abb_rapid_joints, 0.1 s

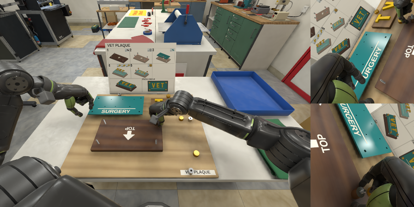R joints 77 3 -88 86 63 -56 24, 437 179 48, 0 0 -100, 45 90 0, 17, tips 15 25 125, 15 70 126, 7 44 74, -10 41 65, -22 40 58. L joints -21 54 59 132 81 -99 2, 295 424 164, -1 -1 -100, -98 19 1, 17, tips 15 -25 125, 15 -69 125, 6 -44 74, -10 -40 66, -21 -39 60. Torso joints 410. Base. Camera 96 36 533, 65 29 -70, 40 -92 0
T_ROB_R: MoveAbsJ [76.9,2.5,-88.2,86.1,62.5,-55.6,24.2], vmax, fine, tool0;
T_ROB_R: g_MoveTo 17.1;
T_ROB_R: Set_thumb [15.4,24.6,124.5];
T_ROB_R: Set_index [15.4,69.6,125.8];
T_ROB_R: Set_middle [6.5,43.7,73.6];
T_ROB_R: Set_ring [-9.9,40.7,64.9];
T_ROB_R: Set_little [-21.9,39.7,57.9];
T_ROB_L: MoveAbsJ [-20.9,54.2,59.1,131.8,80.6,-98.7,2.2], vmax, fine, tool0;
T_ROB_L: g_MoveTo 16.7;
T_ROB_L: Set_thumb [15.2,-24.8,124.6];
T_ROB_L: Set_index [15.3,-69.2,125.3];
T_ROB_L: Set_middle [6.2,-43.7,74.3];
T_ROB_L: Set_ring [-9.9,-40.1,66.0];
T_ROB_L: Set_little [-21.5,-39.2,59.5];
Set_torso [410.2];
Set_base [0.0,0.0,0.0];

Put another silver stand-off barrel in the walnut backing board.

T_ROB_R: MoveAbsJ [78.8,2.8,-86.5,87.5,64.2,-57.7,24.6], vmax, fine, tool0;
T_ROB_R: Set_thumb [15.5,24.5,124.5];
T_ROB_R: Set_index [15.3,69.4,125.8];
T_ROB_R: Set_middle [6.5,43.9,74.0];
T_ROB_R: Set_ring [-9.9,40.7,65.5];
T_ROB_R: Set_little [-21.7,39.7,57.9];
T_ROB_L: Set_thumb [15.3,-24.4,124.8];
T_ROB_L: Set_index [15.3,-69.4,125.0];
T_ROB_L: Set_middle [6.1,-43.7,74.7];
T_ROB_L: Set_ring [-10.0,-40.5,66.5];
T_ROB_L: Set_little [-21.2,-39.2,59.9];
